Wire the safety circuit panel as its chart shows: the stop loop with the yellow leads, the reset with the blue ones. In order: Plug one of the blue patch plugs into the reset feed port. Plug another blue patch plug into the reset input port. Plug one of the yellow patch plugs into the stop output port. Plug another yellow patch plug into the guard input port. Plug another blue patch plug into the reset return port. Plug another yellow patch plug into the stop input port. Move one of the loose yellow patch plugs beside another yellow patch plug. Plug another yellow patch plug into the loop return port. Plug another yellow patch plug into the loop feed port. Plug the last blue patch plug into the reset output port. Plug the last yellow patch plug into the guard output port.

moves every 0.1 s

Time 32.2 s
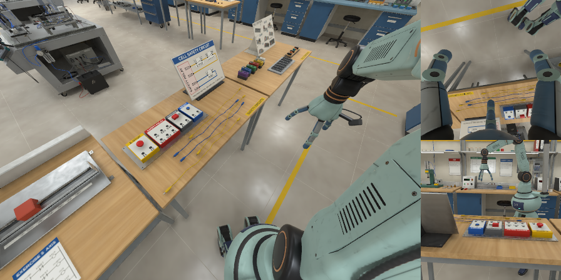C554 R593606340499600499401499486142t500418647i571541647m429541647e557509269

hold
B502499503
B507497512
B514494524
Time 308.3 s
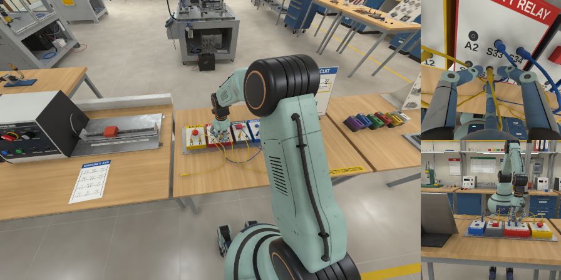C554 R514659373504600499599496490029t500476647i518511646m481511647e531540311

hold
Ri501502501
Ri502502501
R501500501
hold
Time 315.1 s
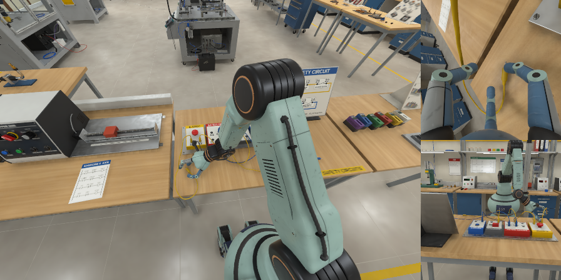C554 R468667326426567490566574509055t500464647i530518647m469518647e526541311

hold
hold
hold
hold
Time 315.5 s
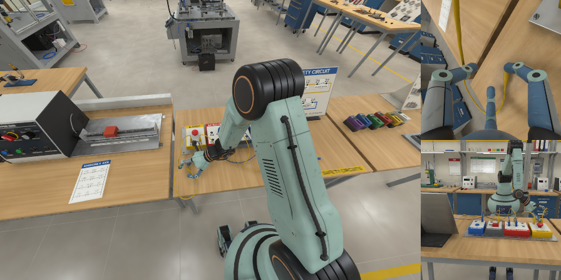C554 R468667326426567490566574509055t500464647i530518647m469518647e526541311

hold
R501498500500503500500
R501497499500508500500
R501495499500512500500
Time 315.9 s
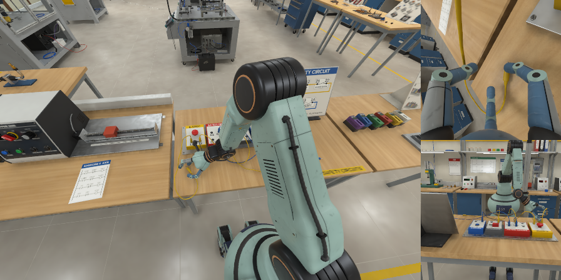C554 R468666326426567494567574505055t500464647i530518647m469518647e526540310

R502494499500515500500
R502495500500517500500
R502497499500518500500
R502500499500519500500
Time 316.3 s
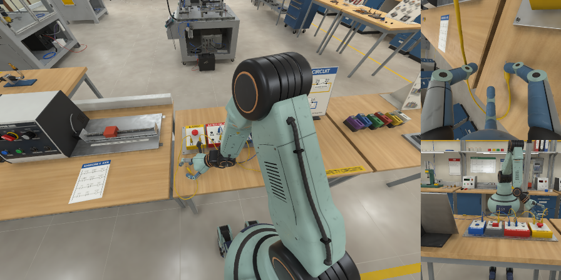C554 R469664326427567512566574489055t500464647i530518647m469518647e524537307

R502503500500519500500
R501506500500517500500
R501506500501515500500
R501504500501511500500
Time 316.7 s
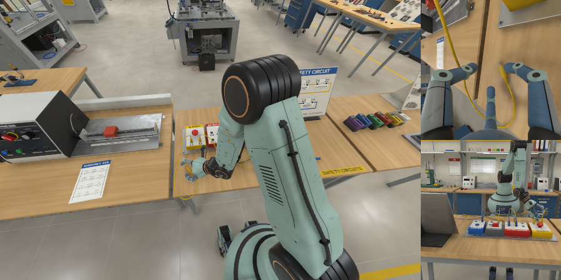C554 R470666327432567530561574472055t500464647i530518647m469518647e519538305

R501503500500508500500
hold
hold
hold
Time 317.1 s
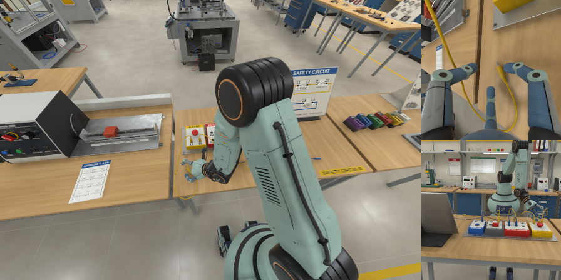C554 R470667327434567535559574468055t500464647i530518647m469518647e517538305

R500501501t500512500i489494500m511494500
R501503502500499500500
R501504504500497500500t500512500i490494500m511494500
R501504504500497500500t500504499i495497498m505497498
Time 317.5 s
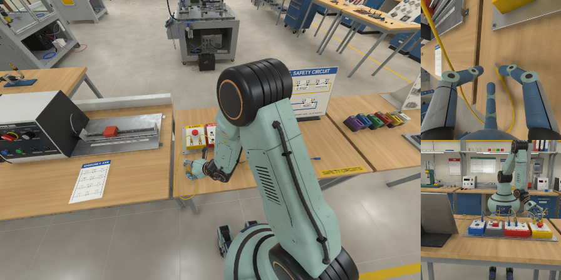C554 R471668328434567533560574470031t500477647i520512647m480512647e518539306

R500504503500498500500t500503500i498498500m503498500
R500504503t500504499i495497498m505497498
R500504502t500499500i501500500m499500500
R499505500t500499500i500500501m500500501
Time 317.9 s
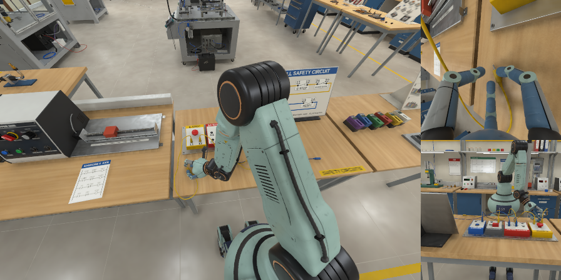C554 R471670329433567533560574470026t500479646i518510646m482510646e518541308

R498505499t500499501i501501501m499501501
R498505499
R499505499
R499505499
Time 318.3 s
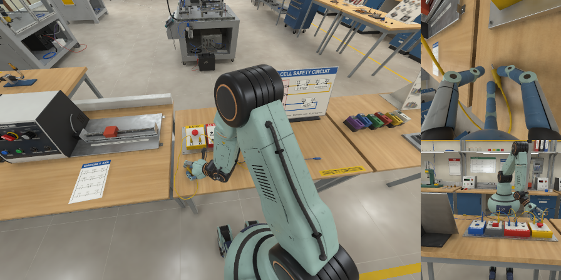C554 R470672328433567533560574470027t500479647i519511647m482511647e517543309

R498505499
R498505499
R498505499
R500500500m499501500
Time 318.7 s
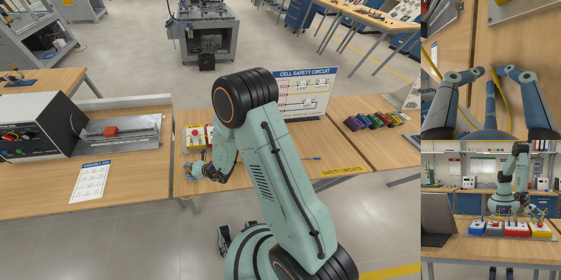C554 R469674328433567533560574471025t500479647i518509646m483509646e515545310

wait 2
R500500500
Ri501501500
Rm499501501
Rt500502499i499500500m500501500
R500503500t500501499m501500500
R500505500t500504499i497498500m503498500
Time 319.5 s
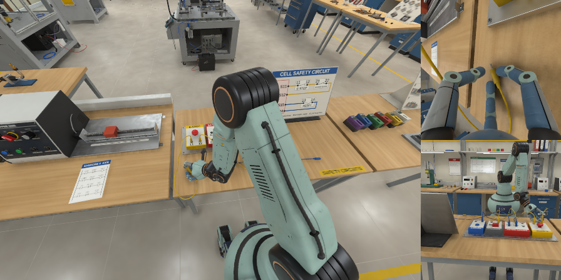C554 R470674328433567533560574471024t500480646i518509646m482509646e516545310

R500506500t500503499i497499499m504499499
R499507500t500507498i493498497m508498497
R499506501t500509496i489497495m512497495
R499505501t500506498i493500498m507500498
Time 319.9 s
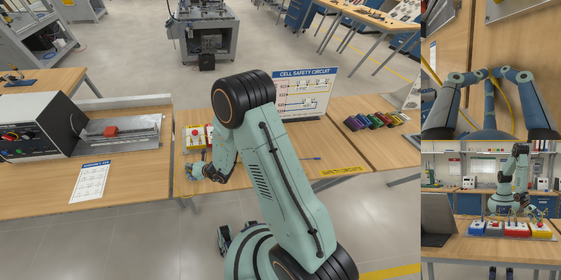C554 R470676328433567533560574471009t500488644i513503643m488503643e515547311

Rt500505498i492500498m507500498
Ri491500497m508500497
hold
R499501500
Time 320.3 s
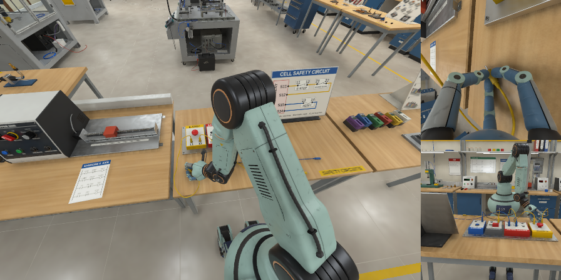C554 R470676328433567533560575471008t500488644i512502643m488502643e515547311

R500496500
R500490500
R500486500
R500487500t500501499
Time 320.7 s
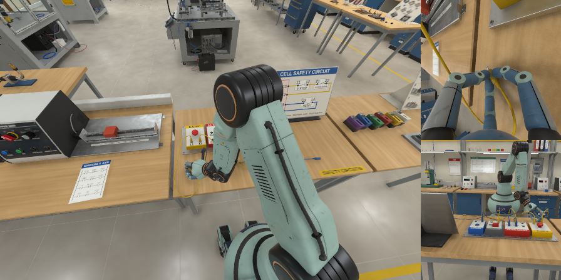C554 R470671328433567533560574470007t500490643i512503644m488503643e516543309

R500487500
R499487500i490499495m509499496
R500491500
hold
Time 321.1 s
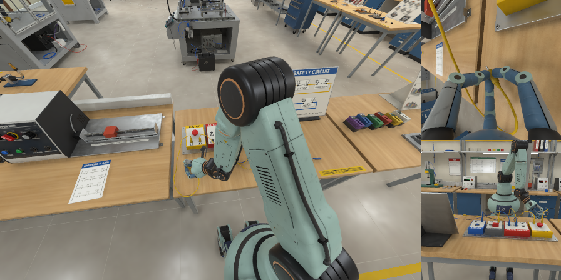C554 R470667328433567533560574470007t500490643i512503643m488503643e518539305

hold
Rt500500501
R499499500500499499500
R499495501499496498500
R500489501498493497500
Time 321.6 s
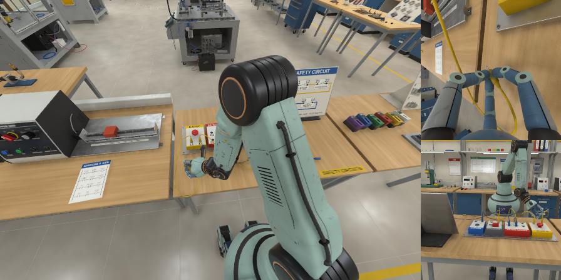C554 R469666328433568530562573472007t500490643i512503643m488503643e519537304

R501483502498490495500
R502478503498488493500
R501474504497486491500
R501473503497484490500
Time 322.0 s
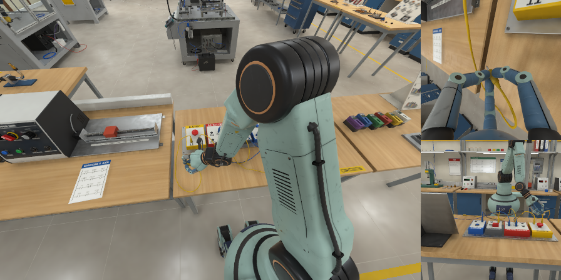C554 R470657329436575517572566481007t500490643i512503643m488503643e526528297

R501472504498483490500
R501473505499483490500i489499495
R502473506500484489500
R503474507500485488500
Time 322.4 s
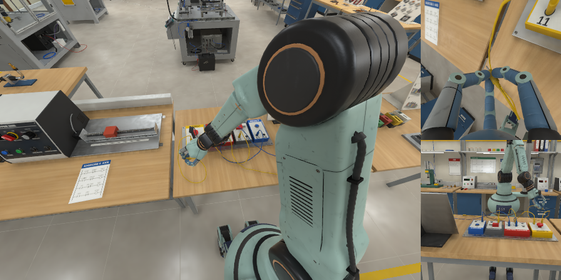C554 R471646330446584501584554500007t500490643i512504643m488503643e530520289

R508477513500488486500m510499496
R513481521500490483500
R518486527501494482500
R521491531502498481500t500499500m510499495
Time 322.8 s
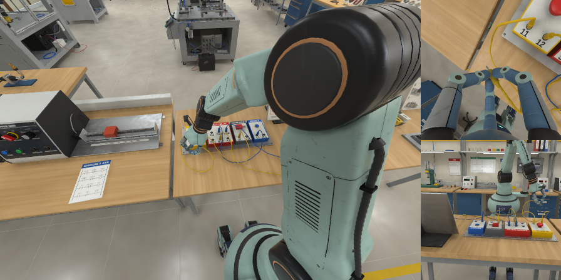C554 R476637338467594495593534513007t500490643i512504643m488504643e531519287

R522493533502500480500
R521494533502501480500
R520496530502504480500
R518498526502506481500
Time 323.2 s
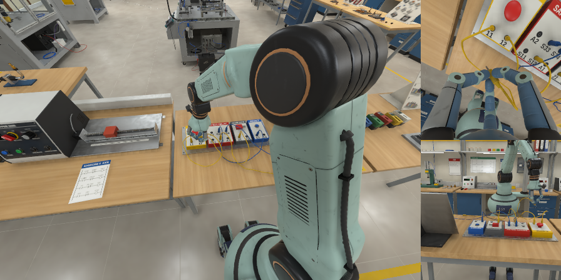C554 R486635353495600499599505511008t500489643i512504643m489504643e527523292

R514500521502508483500
R511503517501511484500t500503499i492499497m507498497
R510504515500512484500
R509504514499513485500i492499496
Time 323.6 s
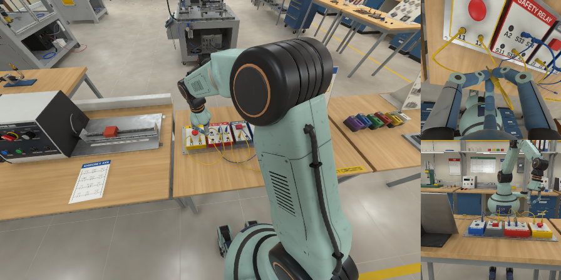C554 R493635361519598499598481496007t500490643i512504644m488504643e522530298

R508505514498513485500t500501499m508498496
R508508514498513485500i491498495
R509517514497512486500
R510527515497511487500i491499496m509499496
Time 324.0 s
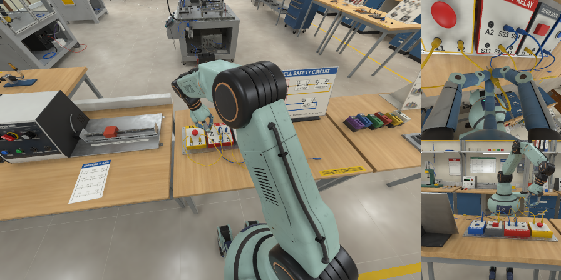C554 R497638367538592491589461479007t500490643i512504643m488504643e515543307

R509535513497509489500
R506536511498506491500
R504530507499504494500
R503521504499502496500
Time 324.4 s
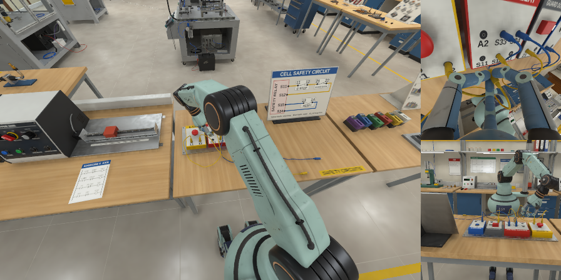C554 R500652372549585483580448472007t500491643i512504643m488504643e510560316

R502510502
R501504501500500500500
hold
hold
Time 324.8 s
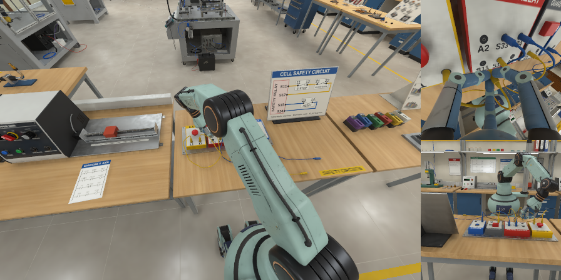C554 R501655372550585482580447471007t500491643i512504643m488504643e510563318

hold
R498503500496497498500
R497505500493493495500t500500501
R496506500491491494500
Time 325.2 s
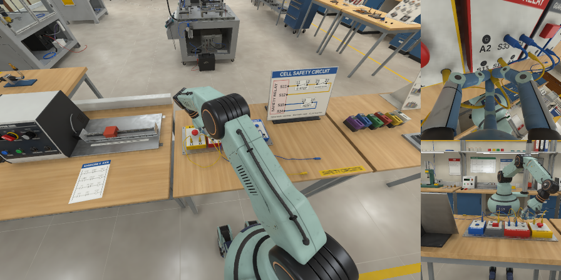C554 R500656372554582480579443478007t500490643i512504643m488504643e508567318

R497506500492492494500
R498506501495495496500t500504498i490497496m510497496
R499505501
R501504499
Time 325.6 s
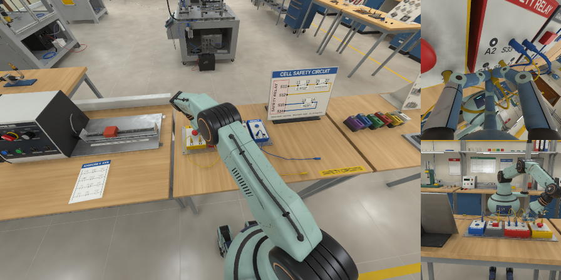C554 R499658373560577478577437489006t500492643i512504644m489504644e505575319

R502503497t500503499i489497495
R503503497
R502503498
R501502499t500503499m510497495
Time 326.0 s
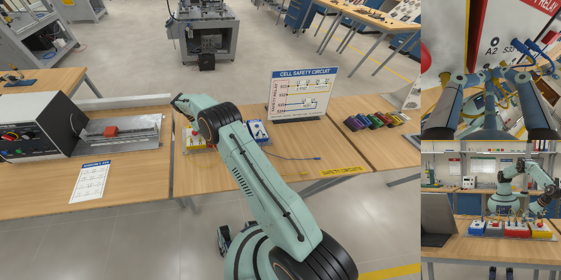C554 R500660372560577478577437489006t500492643i512503644m489504644e505574319

R500502500i488497495
R500502500m511497495
R500502500
Rt500503499
